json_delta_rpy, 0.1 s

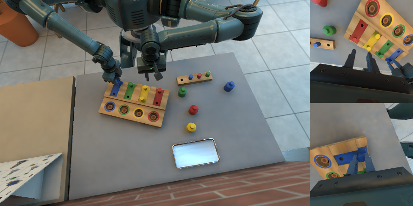R 362 -8 61, 0 0 -100, -100 -4 0, 20. L 357 196 172, 0 -1 -100, 37 -93 1, 32. Base. Camera 694 324 728, -36 -13 -92, -28 96 -3

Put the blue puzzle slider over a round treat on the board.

{"right": {"grip": 0.29}}
